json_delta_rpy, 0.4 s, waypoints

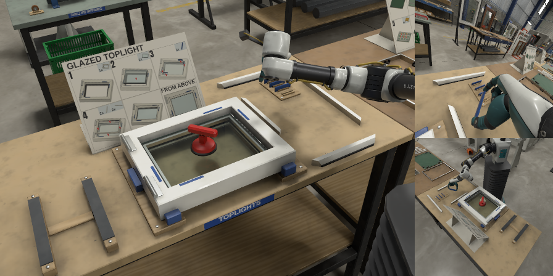R 383 -685 1040, 21 -26 -94, -38 -91 17, 46, tips 15 4 125, 16 85 126, 6 45 63, -10 43 56, -22 42 51. Base. Camera 472 520 1697, 8 -79 -61, -100 -6 -6

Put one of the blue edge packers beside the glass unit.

{"arm": {"position": {"x": 57.8, "y": 80.3, "z": -5.0}, "rotation": {"roll": 2.5, "pitch": 11.8, "yaw": 27.0}, "grip": 0.31, "thumb": {"thumb_x": -0.1, "thumb_y": 7.9, "thumb_z": 0.4}, "index": {"index_x": 0.0, "index_y": -7.5, "index_z": -0.1}, "middle": {"middle_x": 0.0, "middle_y": -0.2, "middle_z": 0.2}, "ring": {"ring_x": -0.2, "ring_y": -0.4, "ring_z": 0.1}, "little": {"little_x": 0.4, "little_y": 0.0, "little_z": 0.0}}, "base": {"forward": 0.0, "left": -0.1, "turn_left": 0.0}}
